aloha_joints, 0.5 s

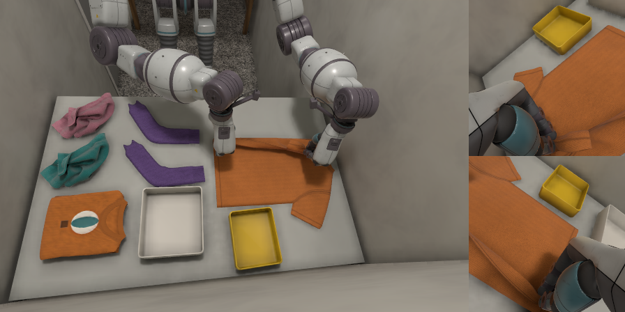R joints 46 7 -46 91 19 -102 49, 624 86 53, -39 1 -92, 92 -5 -39, 0, tips 20 48 153, 29 63 155, 6 62 154. L joints 40 22 -2 86 25 -100 -9, 698 378 85, -39 7 -92, -91 15 39, 0, tips 21 -48 154, 31 -63 155, 6 -61 154. Torso joints 547. Base. Camera 1022 -30 822, -40 18 -90, 14 98 13
[0.702, 0.390, -0.037, 1.498, 0.434, -1.743, -0.149, 0.00, 0.021, -0.048, 0.154, 0.031, -0.063, 0.155, 0.006, -0.061, 0.154, 0.811, 0.123, -0.805, 1.595, 0.329, -1.772, 0.859, 0.00, 0.020, 0.048, 0.153, 0.029, 0.063, 0.155, 0.006, 0.062, 0.154, 0.547, 0.000, 0.000, 0.000]

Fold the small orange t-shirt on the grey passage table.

[0.764, 0.376, -0.084, 1.346, 0.421, -1.720, -0.191, 0.00, 0.025, -0.078, 0.141, 0.028, -0.042, 0.146, 0.007, -0.054, 0.149, 0.867, 0.142, -0.852, 1.523, 0.445, -1.757, 0.888, 0.00, 0.025, 0.077, 0.141, 0.029, 0.043, 0.146, 0.007, 0.054, 0.150, 0.547, 0.000, 0.000, 0.000]
